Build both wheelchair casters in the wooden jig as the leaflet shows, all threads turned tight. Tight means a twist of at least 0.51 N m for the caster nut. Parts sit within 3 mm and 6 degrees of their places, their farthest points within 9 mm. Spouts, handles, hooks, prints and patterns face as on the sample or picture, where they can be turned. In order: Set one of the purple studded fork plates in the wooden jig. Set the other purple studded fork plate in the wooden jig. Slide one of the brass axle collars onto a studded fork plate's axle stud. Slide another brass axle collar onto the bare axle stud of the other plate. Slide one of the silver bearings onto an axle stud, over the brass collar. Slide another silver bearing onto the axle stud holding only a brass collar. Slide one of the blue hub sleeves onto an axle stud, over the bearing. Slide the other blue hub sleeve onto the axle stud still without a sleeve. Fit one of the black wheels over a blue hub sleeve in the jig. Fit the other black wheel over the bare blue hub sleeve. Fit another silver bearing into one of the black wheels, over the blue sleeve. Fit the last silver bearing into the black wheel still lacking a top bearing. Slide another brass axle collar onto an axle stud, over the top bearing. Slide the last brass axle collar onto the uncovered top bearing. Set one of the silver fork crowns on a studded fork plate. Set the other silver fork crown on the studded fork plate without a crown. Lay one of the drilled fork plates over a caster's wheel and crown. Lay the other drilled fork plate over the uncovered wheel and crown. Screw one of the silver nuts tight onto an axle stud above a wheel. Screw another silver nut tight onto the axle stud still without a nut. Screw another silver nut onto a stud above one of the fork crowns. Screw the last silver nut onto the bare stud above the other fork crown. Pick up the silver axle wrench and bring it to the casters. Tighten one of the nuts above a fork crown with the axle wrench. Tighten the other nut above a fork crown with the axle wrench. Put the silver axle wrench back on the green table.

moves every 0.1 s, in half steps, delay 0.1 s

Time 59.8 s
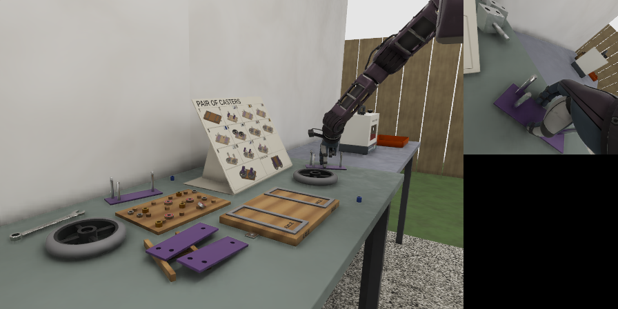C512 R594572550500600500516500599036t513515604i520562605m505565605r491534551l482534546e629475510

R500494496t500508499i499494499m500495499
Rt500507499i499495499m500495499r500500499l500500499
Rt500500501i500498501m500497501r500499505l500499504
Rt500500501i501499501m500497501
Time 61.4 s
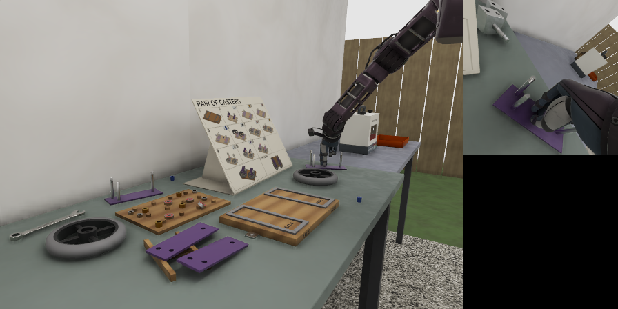C512 R594571550500600500516500599004t512527604i520543606m505545605r492534556l482533550e630475510

R500464498i500519500m500521500
R500448498i499512499m500511500
R498440498500498500500t500497499i499506499
R494440499500494500500
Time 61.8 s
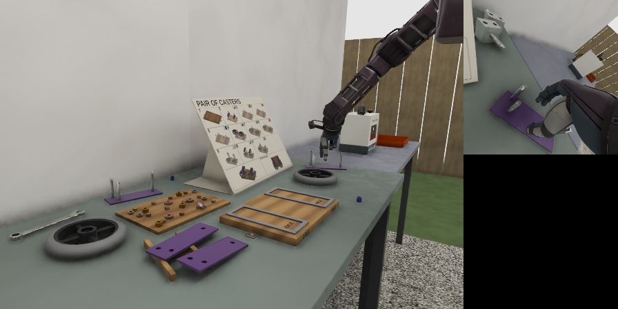C512 R594563550500600500516500599043t512511605i520566606m505568605r492534556l482533550e633470513

R484454499500484500500
R474472500500474500500
R466486501500466500500e492486505
R460492504500462500500
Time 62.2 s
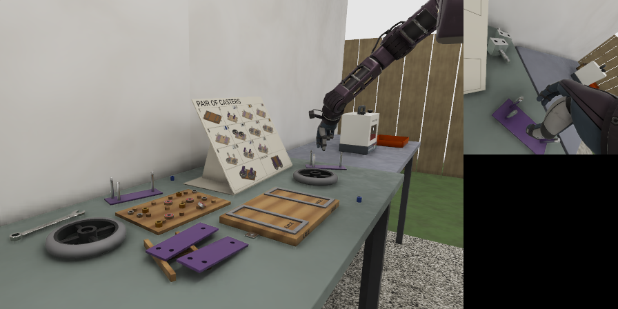C512 R590555550500600500503500600045t512511604i520568606m505568605r492534556l482533550e637464516

R462496503500464500500
R470496501500470500500
R482498500500482500500
R492498499
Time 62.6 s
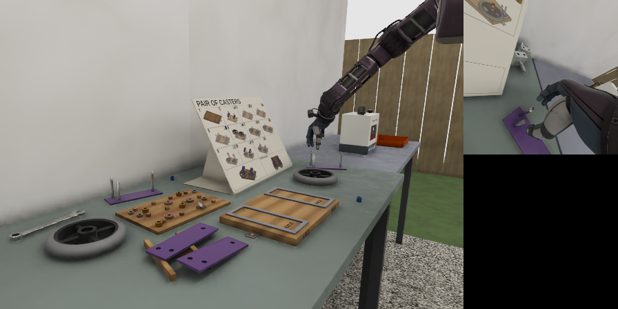C512 R583555551500600500479500598045t512511604i520568606m505568605r492534556l482533550e635462516

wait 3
Rt500499500
Rt500496501i499504501m499494498
Rt500490501i496511501m499481488
Rt500484500i495517499m499472472
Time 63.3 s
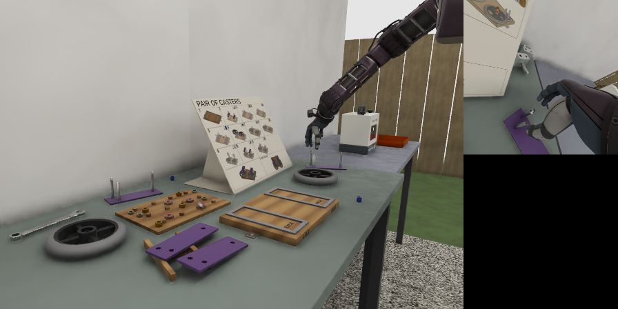C512 R583555551500600500478500598047t512508605i519571606m505565604r492534556l482533550e634462516

Rt501483498i495516497m500477465
Ri496510497m501487470
hold
Rm501499493
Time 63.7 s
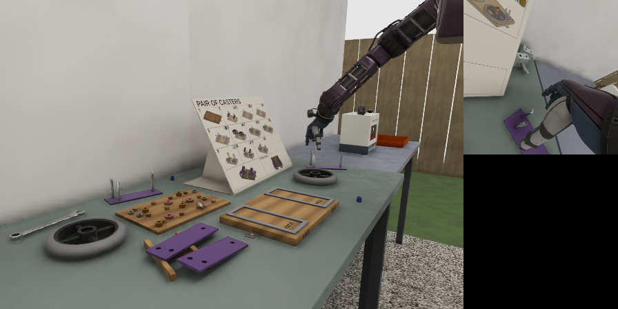C512 R583555551500600500478500598060t513490603i513589604m505537565r492534556l482533550e634462516

Rt500499500
Rm500500499
Rt500516502i500484502
Ri500483502
Rt500514501i500485501
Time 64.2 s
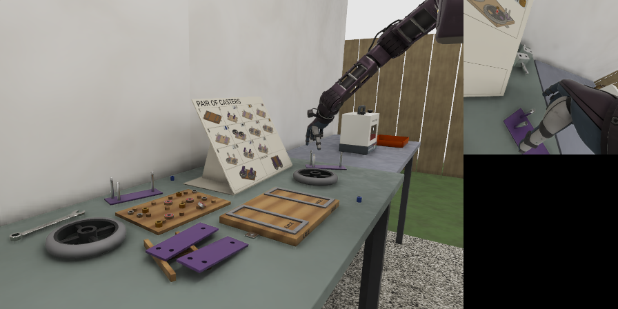C512 R583555551500600500478500598057t513492604i513586604m505537563r492534556l482533550e634462516

Rt500508499i500496500
Rt500501499i500496500
Rt500504500i500496500
Rt500509499i500490499m500500499r500500499
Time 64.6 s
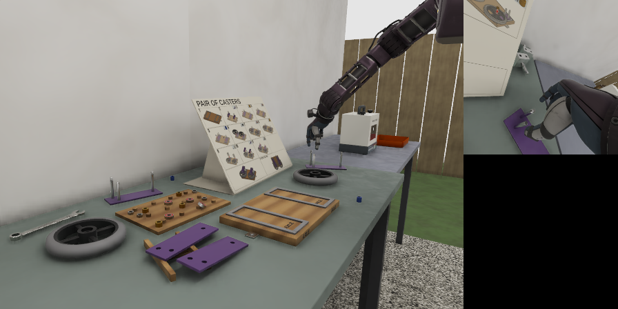C512 R583555551500600500478500598034t513507604i513571606m505537563r492534556l482533550e634462516

Rt500503500i500498500m500499500r500499500
Rt500513498i501487498m500500499r500500499l500500499
Rt500497500i500503500m500500501r500500501l501500500
hold
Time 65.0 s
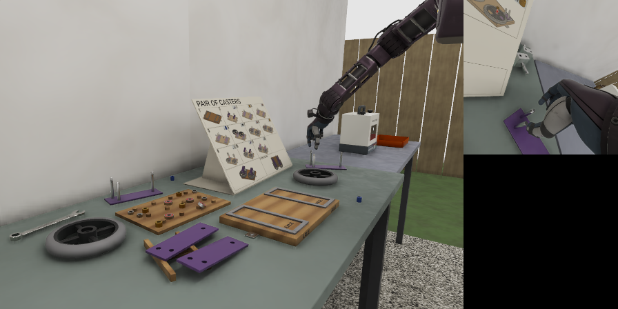C512 R583555551500600500478500598020t513516604i513561605m505536562r492534555l482533550e634462516

Ri499508501l500500501
hold
Rm500500499
hold
Rr500500499
R500502498
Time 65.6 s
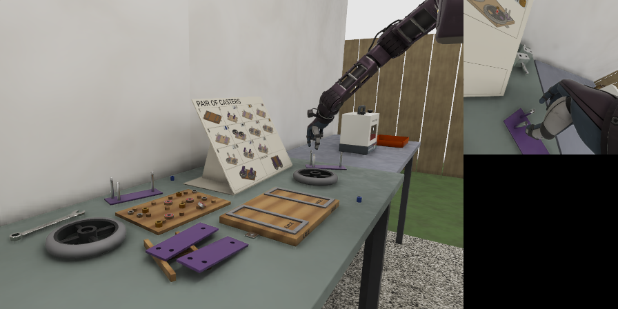C512 R583555551500600500478500598030t513510604i512568606m505537562r492534556l482533550e634462516

R502506498
R502512498
R500516498502498500500
R500518498
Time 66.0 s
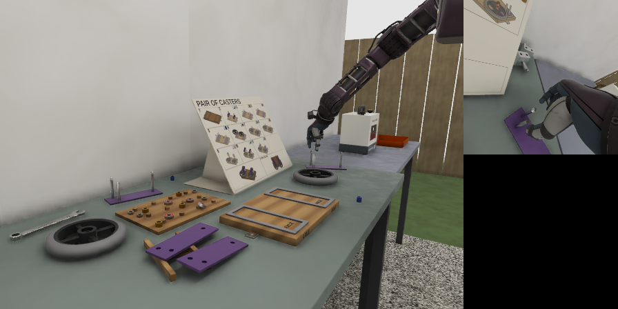C512 R583557551500600500478500598030t513510604i512568606m505537562r492534555l482533550e634464516

R500520496
R502520498
R500520498
R500518498
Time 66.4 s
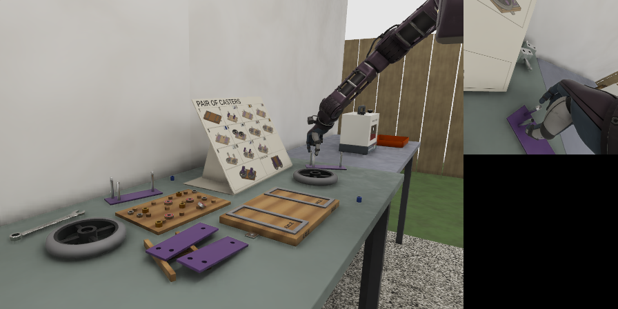C512 R583561552500600501478500597030t513510604i512568606m505537562r492534555l482533550e632467514

R500512498
R500506498
hold
hold
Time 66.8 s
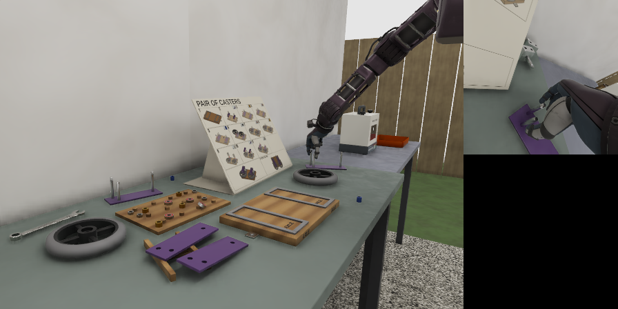C512 R583564552500600501478499597030t513510604i512568606m505537562r492534555l482533550e631469513

hold
Rt499506500i500495500
hold
Ri500495500
Rt500504500i500494500
Rt500504500i500494500
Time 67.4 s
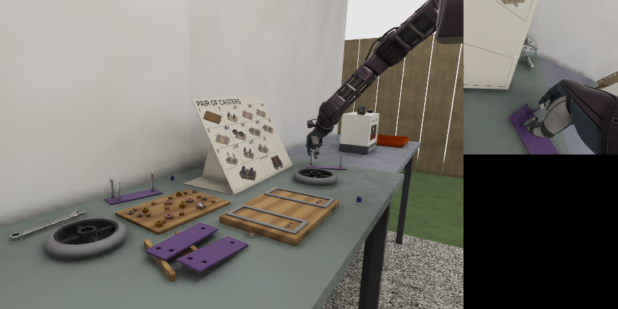C512 R583564552500600501477500597023t512515604i512564606m505537562r492534555l482533550e631469513

Ri500494500
Rt500498500i500494500
Rt501504500i501494499l501500499
Rt501511498i502489497m500500498r500500498l501500498
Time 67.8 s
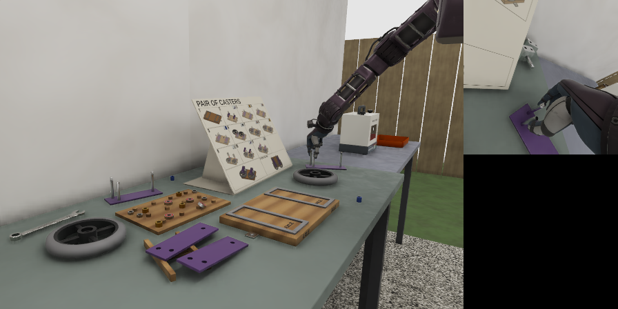C512 R583563552500600501478499597020t512515605i512559606m505537562r492534555l482533550e631469513

R500500496t502518496i502486495m500500497
Ri502487496r500500497l501500498
Rt501517496i501485496m500500497l501500498
Ri502485496r500500498
Rm500500497r500500498l500500498
R500498498
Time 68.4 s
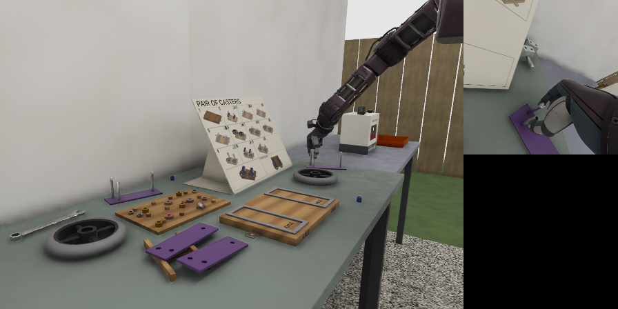C512 R583564551500600501477499597017t512518604i512558605m505537557r492534552l483533547e631469513

Rm500500497r500500498l500500498
hold
Rm500500498r500500498l500500498
R502496498500500502500
R502494498500500504500
R504490498501500506500m500501499r500501499l500501499
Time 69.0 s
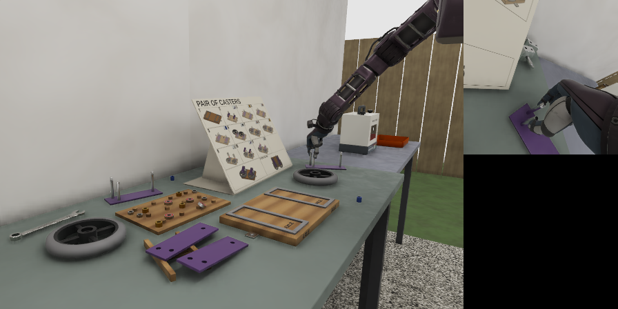C512 R583564551500600501477499597017t512518604i513558605m505537554r492533549l482533544e631469513

R506486497501500510500
R508484495501500514500
R510482497501500516500
R514478497503500516500r499501499l500501500e535488507
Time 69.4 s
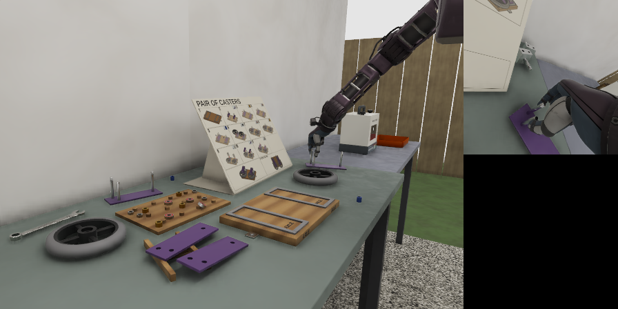C512 R584561551492600501478497597017t512518604i513558605m505538553r492534548l482534543e637468514

R514476495504500518500e539488507
R514478495502500520500e539492505
R514480495502500518500
R510486497501500510500
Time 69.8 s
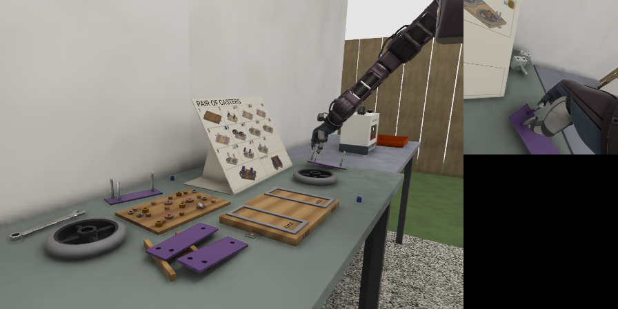C512 R586558551481598503478493597017t512518604i513558605m505538553r491535547l482535543e643466515

R504492498500500504500
hold
hold
R499498492500494500500
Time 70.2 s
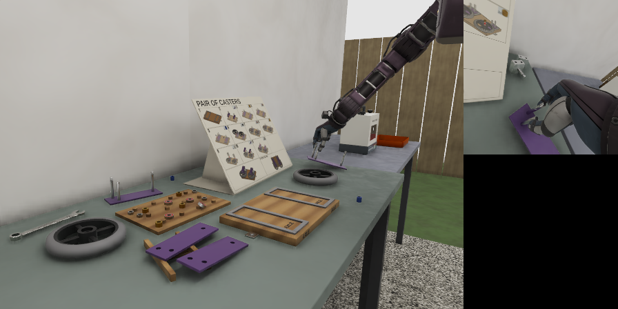C512 R587556551476597503479492597017t512518604i513558605m505538553r491535547l482535543e646466515

R501498486500488500500
R500496478500480502500
R499494470500472502500
R501496464500466502500
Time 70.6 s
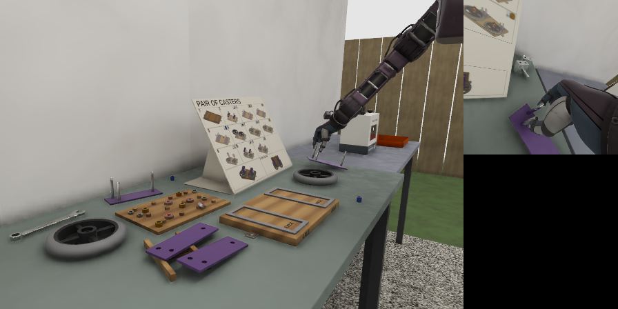C512 R587556549475597501471492595017t512518604i513558605m505538553r491535547l482535543e648466515

R500496460500462500500
R502496458500462500500
R500496458500462500500
R504498457500462500500
